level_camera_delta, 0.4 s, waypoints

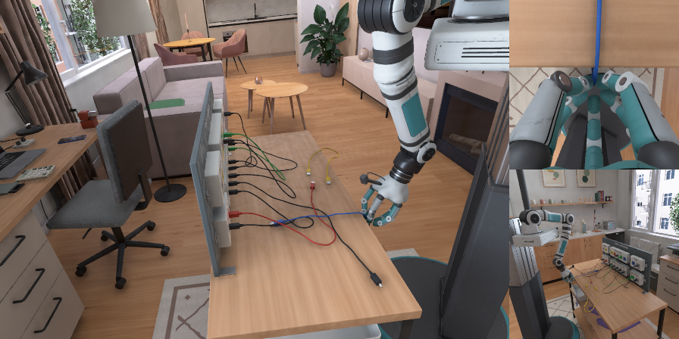R 310 629 765, -42 91 -3, 68 34 65, 16, tips 0 -15 147, 16 -5 147, 10 13 147, -9 13 147, -16 -5 147. Base. Camera 1410, -4 48 87, 100 9 0

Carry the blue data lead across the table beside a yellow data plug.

R496500499500500500484t500509496i488504494m492489494r508489494l512504495 B500500500
